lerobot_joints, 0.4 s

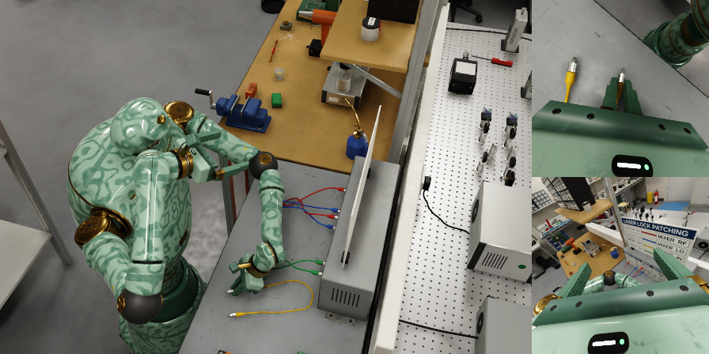R joints 115 39 -42 119 -113 86 20, 366 -46 565, 54 79 -29, 81 -58 -8, 110. L joints 84 -2 -99 69 -91 88 -114, 373 -110 16, -48 -25 -84, -46 89 0, 12. Torso joints 348. Base. Camera 751 -866 1475, -22 63 -75, 95 32 -1
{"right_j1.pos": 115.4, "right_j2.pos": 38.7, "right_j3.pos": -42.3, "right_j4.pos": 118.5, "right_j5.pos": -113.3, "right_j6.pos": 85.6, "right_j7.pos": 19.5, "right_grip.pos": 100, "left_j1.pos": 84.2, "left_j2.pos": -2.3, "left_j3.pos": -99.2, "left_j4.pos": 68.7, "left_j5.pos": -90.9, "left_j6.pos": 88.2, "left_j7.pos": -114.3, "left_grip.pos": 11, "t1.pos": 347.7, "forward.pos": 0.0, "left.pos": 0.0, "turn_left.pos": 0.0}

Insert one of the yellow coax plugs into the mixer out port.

{"right_j1.pos": 115.5, "right_j2.pos": 38.6, "right_j3.pos": -42.3, "right_j4.pos": 118.4, "right_j5.pos": -113.3, "right_j6.pos": 85.6, "right_j7.pos": 19.5, "right_grip.pos": 100, "left_j1.pos": 84.6, "left_j2.pos": -1.5, "left_j3.pos": -98.7, "left_j4.pos": 70.3, "left_j5.pos": -91.0, "left_j6.pos": 87.7, "left_j7.pos": -113.2, "left_grip.pos": 0, "t1.pos": 347.4, "forward.pos": 0.2, "left.pos": -0.1, "turn_left.pos": 0.0}
